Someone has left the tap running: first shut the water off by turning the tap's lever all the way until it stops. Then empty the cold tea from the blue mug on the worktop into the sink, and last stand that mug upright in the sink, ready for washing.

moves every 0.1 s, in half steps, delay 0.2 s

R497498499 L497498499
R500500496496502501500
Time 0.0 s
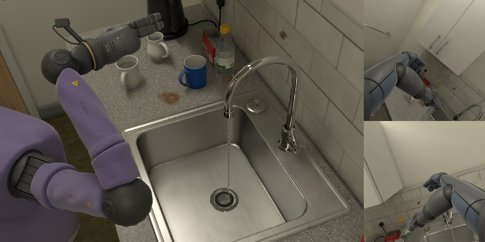C546 R466631448529537588592464485083t517489604i526592607m507592607e463668360 L369636493597521489488507401083t517511604i526408607m507408607e283667524

R504502494492506501500
R511506491482512503500
R519514488472518505500
R531524481462526507500
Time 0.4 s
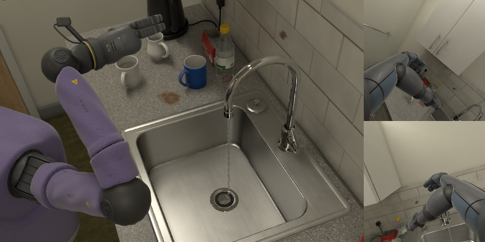C546 R468633447532544584592464484083t517489604i526592607m507592607e461666360 L369636493597521489488507401083t517511604i526408607m507408607e283667524

R542534476452530511500
R552542475450532514500e470456506
R562550471451532518500e459454499
R566560467456528520500e464464495
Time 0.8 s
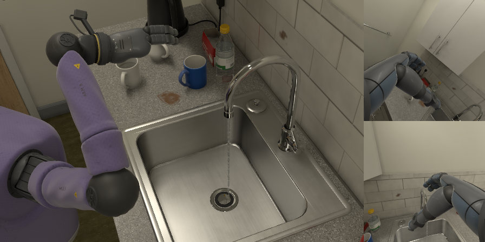C546 R477641442543570557590465476083t517489604i526592607m507592607e456658360 L369636493597521489488507401083t517511604i526408607m507408607e283667524

R572566465464522519500e480480497
R575574467473516519500e506506500
R576580469482508520500
R574586475492500518500
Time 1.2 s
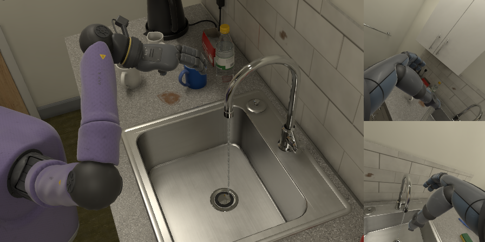C546 R493656435538588528591471470083t517489604i526592607m507592607e452654359 L368636493597521489488507401083t517511604i526408607m507408607e283667524

R570588476500492517500
R563586481506486515500
R556582488510482513500e526582479
R551580497513480512500e499546470
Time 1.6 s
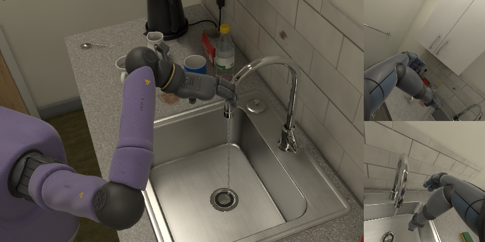C546 R509676430524593528595483475083t517489604i526592607m507592607e462672356 L369636493597521489488507401083t517511604i526408607m507408607e283667524

R549582500518476512500e477514464
R549584500522472513500e477510468 L495498498
R553588502526468511500
R554592511528464510500
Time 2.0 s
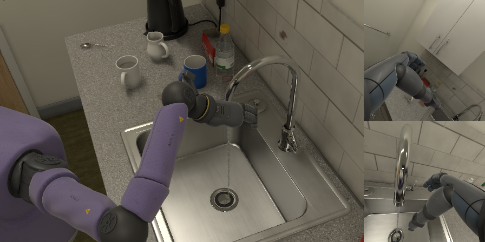C546 R520694431509590543599494492083t517489604i526592607m507592607e459679349 L368636493597521489488507401083t517511604i526408607m507408607e283667524

R554584517527466508500
R551572520526470505500
R548554522519476503500
R543536521512484502500
